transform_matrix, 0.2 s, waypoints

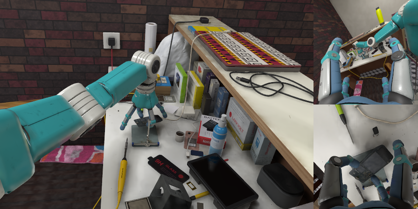R 572 -535 39, 4 -3 -100, -94 -35 -2, 39, tips 0 -27 111, 80 0 120, 0 26 111, -82 0 119. L 339 61 345, 8 -99 -7, -95 -10 31, 126, tips 0 73 123, 73 0 123, 0 -73 123, -73 0 123. Camera -131 -443 528, 85 -16 -51, -14 -99 7
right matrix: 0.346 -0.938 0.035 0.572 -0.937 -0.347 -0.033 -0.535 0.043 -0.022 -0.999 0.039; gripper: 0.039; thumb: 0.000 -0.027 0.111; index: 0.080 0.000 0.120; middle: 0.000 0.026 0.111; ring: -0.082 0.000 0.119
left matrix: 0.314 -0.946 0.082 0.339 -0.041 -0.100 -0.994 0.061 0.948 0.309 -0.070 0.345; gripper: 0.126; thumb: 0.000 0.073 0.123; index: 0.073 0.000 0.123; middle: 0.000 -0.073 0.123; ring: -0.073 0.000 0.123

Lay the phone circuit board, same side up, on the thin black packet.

right matrix: 0.221 -0.975 0.030 0.570 -0.974 -0.222 -0.037 -0.514 0.043 -0.021 -0.999 0.046; gripper: 0.024; thumb: 0.000 -0.023 0.109; index: 0.079 0.000 0.120; middle: 0.000 0.020 0.108
left matrix: 0.313 -0.946 0.082 0.339 -0.041 -0.100 -0.994 0.061 0.949 0.308 -0.070 0.345
